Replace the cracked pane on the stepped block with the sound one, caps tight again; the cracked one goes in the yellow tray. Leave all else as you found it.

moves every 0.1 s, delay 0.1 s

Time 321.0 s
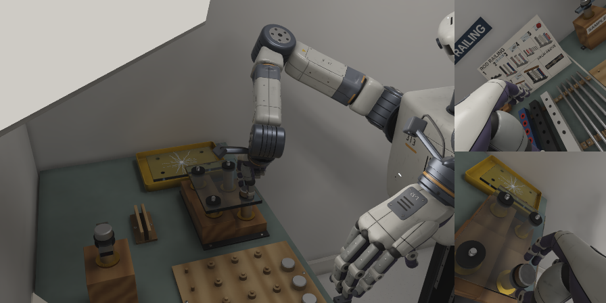C531 R512667490500600500481500598045t515517624i524577625m506577626r490541564l479538558e529590539 L552614364500600500595500531096t515512623i521394624m504394625r487393622l472396602e630612329

R504479492500494500500l500500501e510478494
R510479483500486500500e508481490
R519486470500475500500l500501501
R524492459500467500500
R528497451500461500500
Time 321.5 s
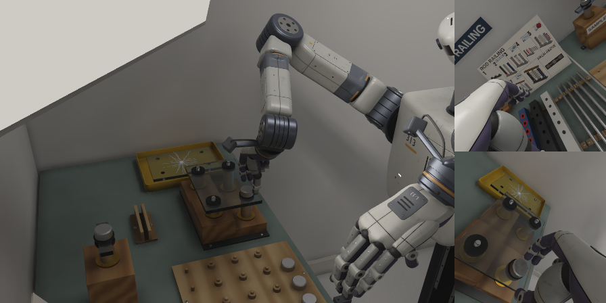C531 R517659482500600500460500591046t515517624i524577626m506578626r490541566l479539559e532582533 L552614364500600500595500531096t515512623i521394624m504394625r487393622l472396602e630612329

R529499450500459500500
R529505451500457500500e500495470
R528512453500454500500e499499473
R524525459500452500500e491513481
R519537467499452499500
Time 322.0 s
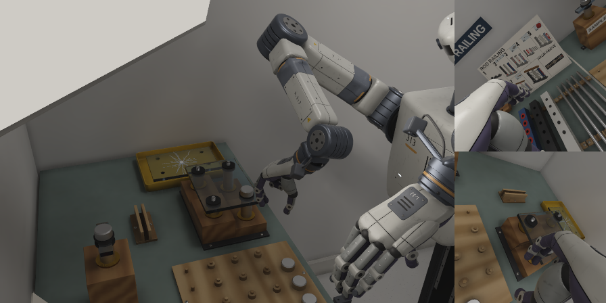C531 R530662459499600501409499542046t515517624i524577626m506578626r490541566l479539560e531582519 L552614364500600500595500531096t515512623i521394624m504394625r487393622l472396602e630612329

R512548477499454499500
R508553485499458500500
R506545491499466500500
R504533495499476500500e492520506
R502518498499487500500e496510505
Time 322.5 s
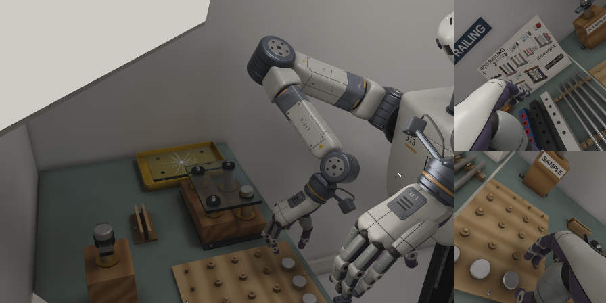C531 R536684449500600500404500472046t515517624i524577626m506578626r490541566l479539560e524595519 L552614364500600500595500531096t515512623i521394624m504394625r487393622l472396602e630612329

R500509500e499504501
R500502500500499500500e500500500
hold
hold
R499507500
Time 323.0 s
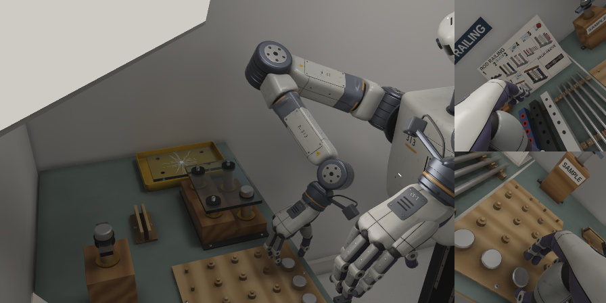C531 R536686449500600500405500467046t515517624i524577626m506578626r490541566l479539560e524596519 L552614364500600500595500531096t515512623i521394624m504394625r487393622l472396602e630612329

R498513501
R499517501
R499514500t500505501i500494500m500493500
R500509500t500511501i500487500m500487500
Rt500512500
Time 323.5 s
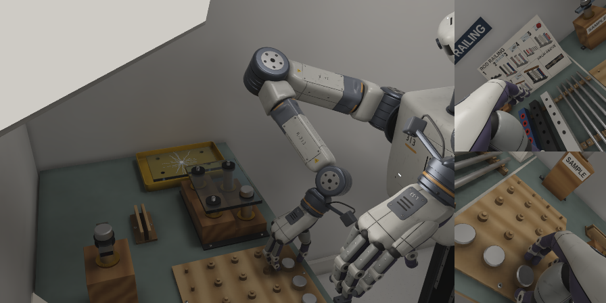C531 R536692449500600500405500468041t515519624i524574626m506574626r490541566l479539560e523601518 L552614364500600500595500531096t515512623i521394624m504394625r487393622l472396602e630612329

Rt500505499i500497499m500497499
Rt501510497i499497498m500497497r500500498l500500498
Rt501516496i499494498m500494497r500500497
R500498500t501516496i499492498m500493497l501500497
R500491500i499491498m500492498r500500497
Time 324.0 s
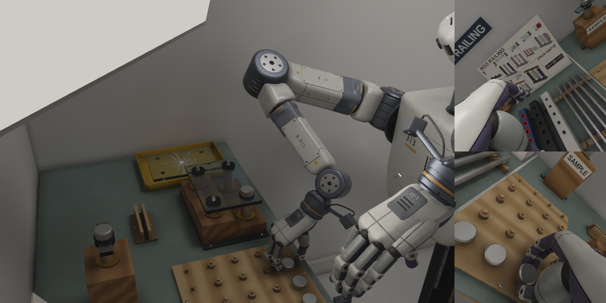C531 R536692449500600500405500468027t515526624i524568625m506568625r490541564l479539558e523601518 L552614364500600500595500531096t515512623i521394624m504394625r487393622l472396602e630612329

R499481500t501515496i498490498m500491497r499500497l501501498
R497468502500496500500l500500498e509475518
R495458504500491500500r500500497l500500498e513468529
R493449506500487500500e518465542
R491445508500484500500t501516496i499491498r500501497l500501498e521469550
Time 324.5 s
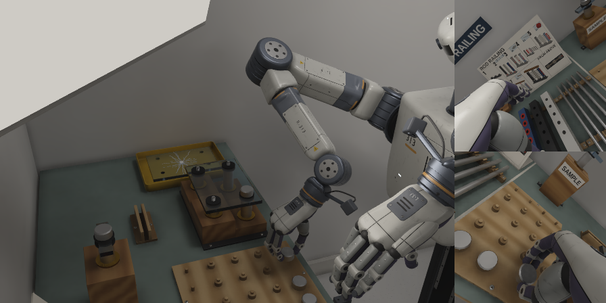C531 R534677450500600500409500459026t515526624i524567625m507567625r490540560l479540554e527590528 L552614364500600500595500531096t515512623i521394624m504394625r487393622l472396602e630612329

R484446512500481500500e524477559
R477452517500480500500e524488563
R467467524500480500500m499492498r500501498l500501498e521505563
R461483529500481500500e518517558
R461495529500482500500e514521547
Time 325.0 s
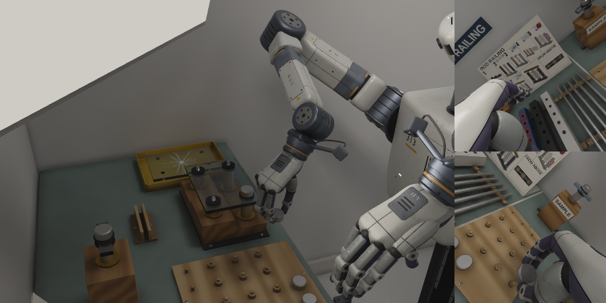C531 R524658458500600500424500435026t515526624i524567625m506567625r490542557l478541552e537586556 L552614364500600500595500531096t515512623i521394624m504394625r487393622l472396602e630612329

R468499524500482500500r499501499
R478500516500476500500
R485501511500468500500e501528520
R487500509500463501500e495539515
R487500509500460501500e490548510
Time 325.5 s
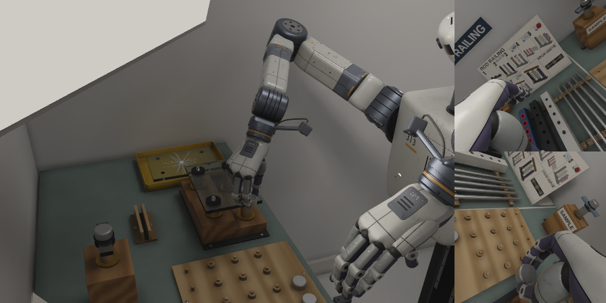C531 R511657467501600500461500408026t515526624i524567625m506567625r489543556l478542551e539599569 L552614364500600500595500531096t515512623i521394624m504394625r487393622l472396602e630612329

R486500510500458501500e486549500
R486501511500453500500e483546491
R485501512500448500500e481534481
R484500512500445500500e477520468
R483499512500443501500e476510460
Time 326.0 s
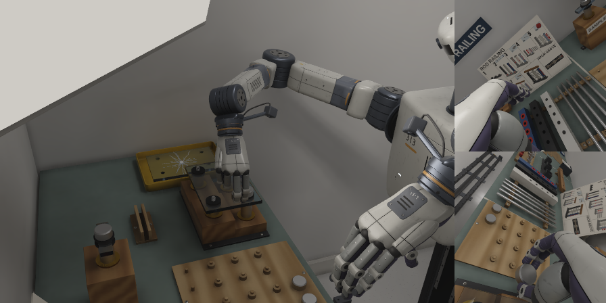C531 R505658472501600500529500404026t515526624i524567626m506567625r489543556l478542551e531618564 L552614364500600500595500531096t515512623i521394624m504394625r487393622l472396602e630612329

R483499512500443501500e477503455
R483501512500443501500e478496450
R483502512501443501500e480494447
R483503511501442501500e486491450
R485505510501444501500e490481453
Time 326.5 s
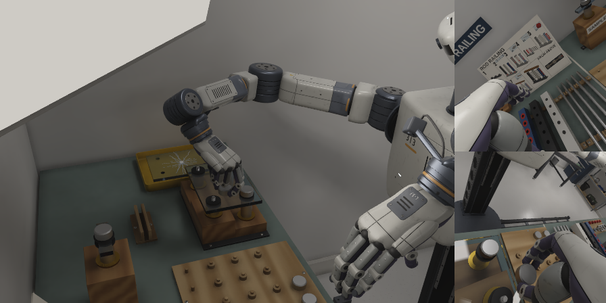C531 R496658478500600499594499467026t515526624i524567625m506567625r489543556l478542551e522618542 L552614364500600500595500531096t515512623i521394624m504394625r487393622l472396602e630612329

R487507509501447501500e497463458
R489507509502452502500e501458464
R491506508502462502500e503467473
R494505505501472501500e502482482
R496503503500485500500e501492491
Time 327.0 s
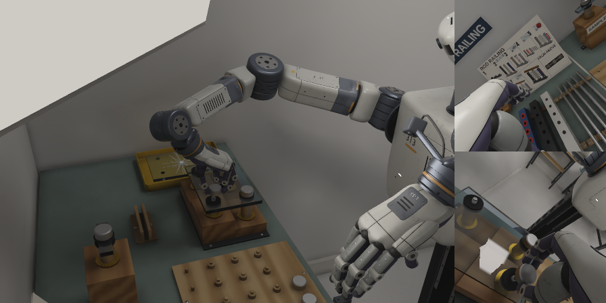C531 R491662482500600499591500542026t515526624i524567626m506567625r489543556l478542551e522604527 L552614364500600500595500531096t515512623i521394624m504394625r487393622l472396602e630612329

hold
hold
R500500500501500501500
hold
hold
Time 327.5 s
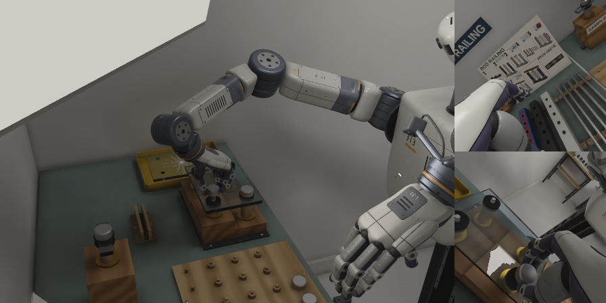C531 R490663482500600500587500550026t515526624i524567626m506567625r489543556l478542551e522603526 L552614364500600500595500531096t515512623i521394624m504394625r487393622l472396602e630612329

R500501500
R501504499
R501507499
R500507499
R500507500
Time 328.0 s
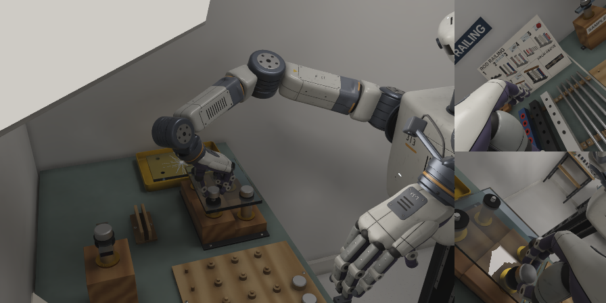C531 R491664482500600500587500550026t515526624i524567626m506567625r489543556l478542551e522604526 L552614364500600500595500531096t515512623i521394624m504394625r487393622l472396602e630612329

R500506500
R500505500500514500500
R500503500500536500500e500504513
R500501500499555500500
R500501500499562500500e506501539
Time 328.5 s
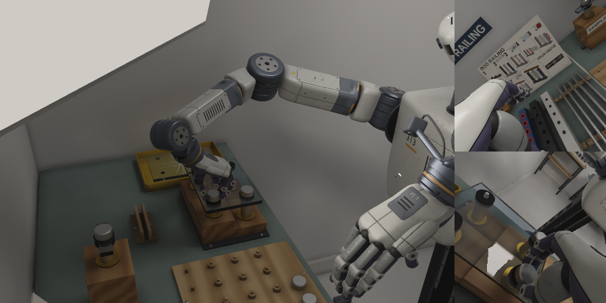C531 R491666482500600501597500523026t515526624i524567625m506567625r489543556l478542551e522606531 L552614364500600500595500531096t515512623i521394624m504394625r487393622l472396602e630612329

R500501500499563500500
R500501500500564500500e513506555
R500501500500563500500
R500501500499563500500e524498557
R500501500499563501500
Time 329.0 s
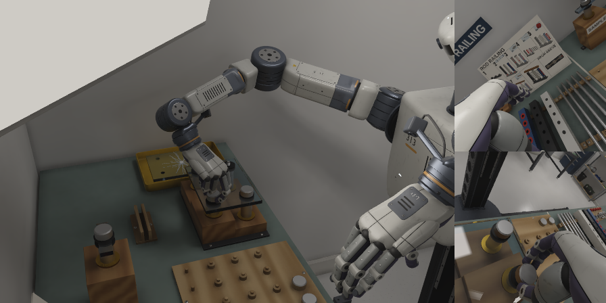C531 R491666482500600501569501428026t515526624i524567625m506567625r489543556l478542551e529607555 L552614364500600500595500531096t515512623i521394624m504394625r487393622l472396602e630612329

R500501500499563501500e529494548
R500501500499559500500
R499501500499553500500
R499501499500547500500e518475512
R500501499500542500500
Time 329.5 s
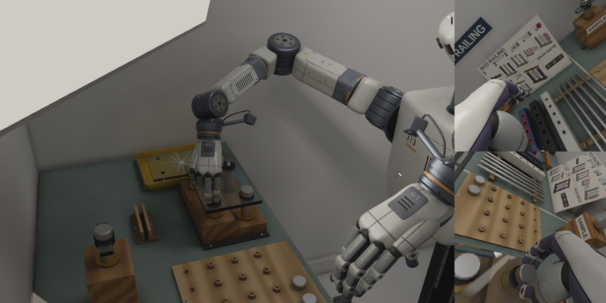C531 R491667482500600500473500404026t514526624i524567625m506567625r489543556l478542551e540601571 L552614364500600500595500531096t515512623i521394624m504394625r487393622l472396602e630612329

R500500499500538500500
R500501500500536500500e507472491
R500501500500535500500e502483492
R500501500500538500500e496499494
R499501500500540500500e490511494
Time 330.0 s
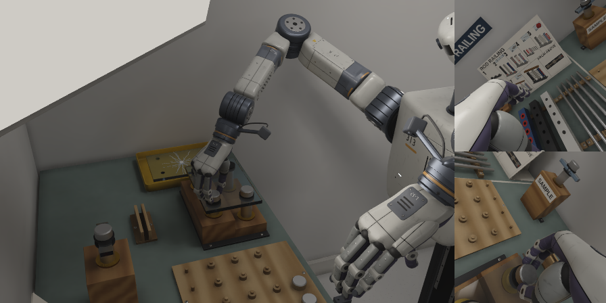C531 R491666482500600500428500431026t513526624i524567625m506567625r489543556l478542551e543591569 L552614364500600500595500531096t515512623i521394624m504394625r487393622l472396602e630612329

R499501500500545500500e484517489
R499501500500551500500
R499501500500559500500
R499501500501563500500
R499501500501564499500e476490441
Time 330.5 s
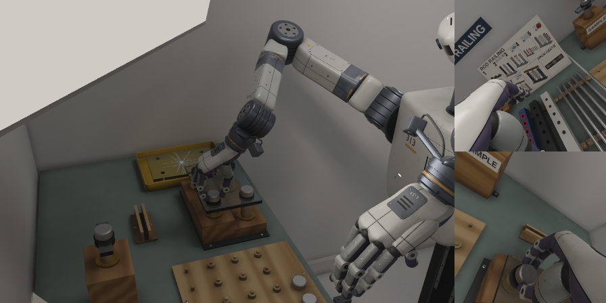C531 R491667482499600499400499506026t514526624i524567625m506567625r489543556l478542551e534593556 L552614364500600500595500531096t515512623i521394624m504394625r487393622l472396602e630613329

R500501500500564499500
R500501500500565499500e483498445
R500501500501564499500e487500448
R500501500501564499500e490503453
R500501500500564499500
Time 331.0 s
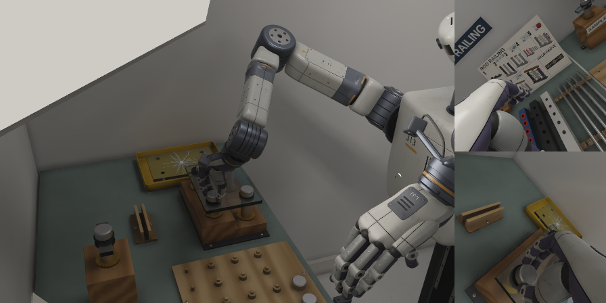C531 R490667482499600500464500593026t514525624i524566625m506567625r489543556l478542551e527591531 L552614364500600500595500531096t515512623i521394624m504394625r487393622l472396602e630612329

R500501500500559499500
R500500500500539499500
hold
Rt504516496i498492497
hold
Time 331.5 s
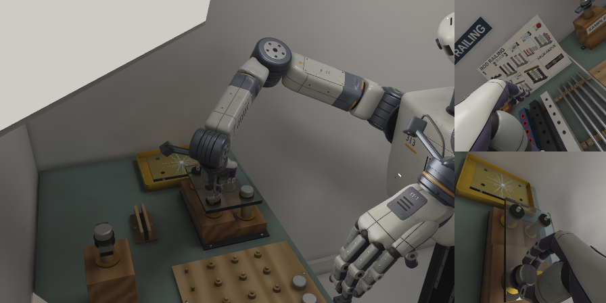C531 R490667482499600501518500598026t513526624i524566625m506567625r489543556l478542551e524595524 L552614364500600500595500531096t515512623i521394624m504394625r487393622l472396602e630612329

Rm500493497
Rt501508498i500496499m500497499
R500500500500499499500t499500500i501500500m500501500
R500500500500484499500t499498500i500502500m500502500e503493504
R500500500500462500500t499496500i500504500m500504500
